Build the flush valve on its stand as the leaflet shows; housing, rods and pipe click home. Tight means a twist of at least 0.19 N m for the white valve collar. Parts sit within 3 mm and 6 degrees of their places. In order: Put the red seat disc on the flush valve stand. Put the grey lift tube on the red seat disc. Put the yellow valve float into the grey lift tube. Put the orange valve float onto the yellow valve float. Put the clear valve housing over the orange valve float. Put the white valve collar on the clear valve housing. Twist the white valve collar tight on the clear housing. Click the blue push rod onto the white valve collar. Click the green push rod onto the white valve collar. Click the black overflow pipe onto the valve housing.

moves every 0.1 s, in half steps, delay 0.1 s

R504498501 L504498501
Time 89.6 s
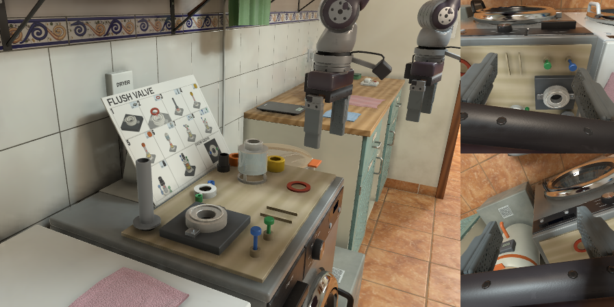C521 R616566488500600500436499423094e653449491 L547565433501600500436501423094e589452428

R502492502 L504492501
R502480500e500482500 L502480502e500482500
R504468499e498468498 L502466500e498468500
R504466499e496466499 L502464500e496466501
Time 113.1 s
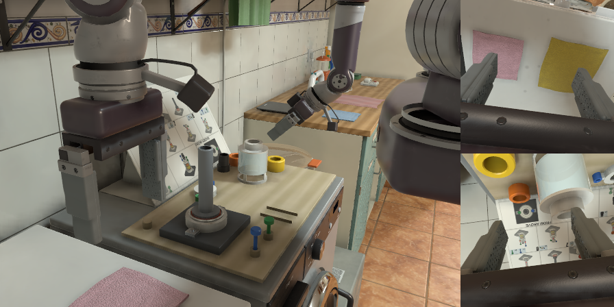C521 R536592529432570522469500405080e582486504 L472558346501600500453501412094e514446349

R520576520500470500500
R510562506502476498500
R504540498502484498500
R502518496500492500500
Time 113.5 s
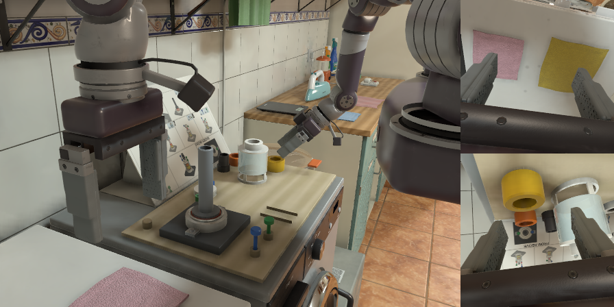C521 R539607534430571508489500401080e586500510 L472558347501600500453500412094e514446349

R502504494500498500500
hold
hold
hold
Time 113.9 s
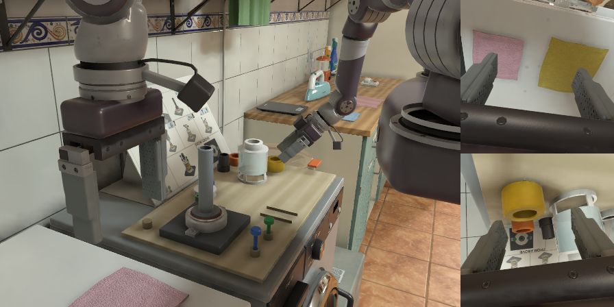C521 R540609533430571507491500400080e586501510 L472558347501600500453500412094e514446349

hold
R498498498
R496498498
hold
hold
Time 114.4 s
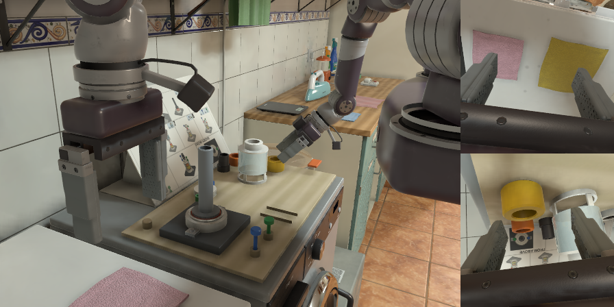C521 R539609533430571507491500400080e585501510 L472558347501600500453500412094e514446349

hold
R498506514
R492518528
R486532524
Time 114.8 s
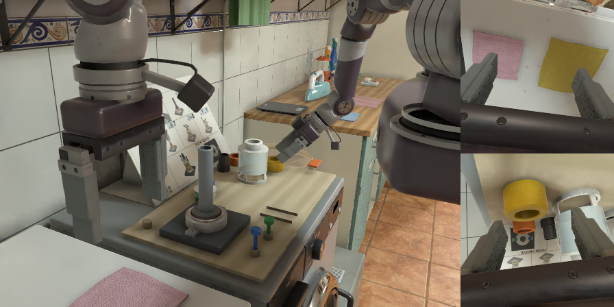C521 R538610536430571506491500400080e585504510 L472558346501600500453501412094e514446349

R482538512
R484532502
R488522500
R494510498
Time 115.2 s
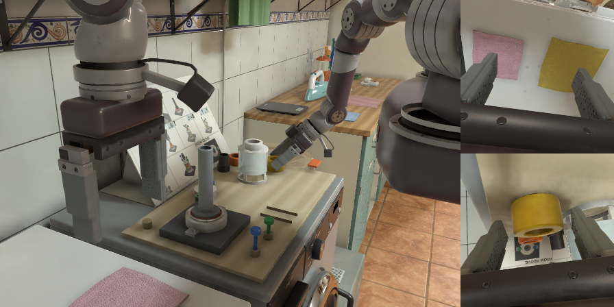C521 R534617538429571506491500400080e583512510 L472558347501600500453500412094e514446349

hold
R502498498
R502498498500500500460
R502498498500500500460
